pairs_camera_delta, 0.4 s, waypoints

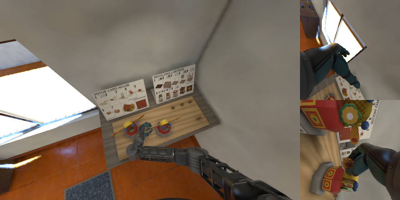R 5 216 765, 77 -6 63, -36 -86 35, 17, tips 15 31 124, 24 63 125, 6 63 125, -10 40 64. L -378 -48 190, 22 -48 85, 95 -9 -30, 96, tips 15 12 123, 21 -106 124, 4 -106 125, -13 -107 122. Base. Head -9 63. Camera 927, 0 -45 -89

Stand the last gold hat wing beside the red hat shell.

R: position x=-3 y=-4 z=-13 rotation rx=+0.0 ry=-0.1 rz=+0.3 grip=+1 thumb thumb_x=+0 thumb_y=-1 thumb_z=+0 index index_x=+0 index_y=+1 index_z=+0 middle middle_x=+0 middle_y=+0 middle_z=+0 ring ring_x=+0 ring_y=+1 ring_z=+2 | base forward=+0 left=+0 turn_left=+0.0 | head pan=+0.1 tilt=-0.1
